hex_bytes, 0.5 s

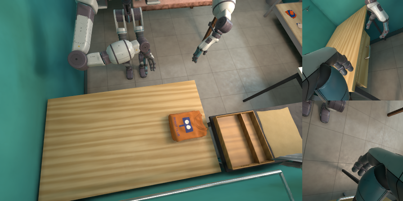R 18 1015 631, 9 72 -69, 43 59 68, 97, tips 21 -1 154, 30 117 155, 6 117 155. L 413 890 691, 3 99 -17, 78 9 62, 99, tips 21 2 153, 30 -117 155, 5 -117 155. Base. Camera 1814, 3 94 33, 100 -3 0

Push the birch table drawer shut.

9726896A3731932AA92998008008008008008008008008008008008008008008002A6800800800800800800800800800800800800
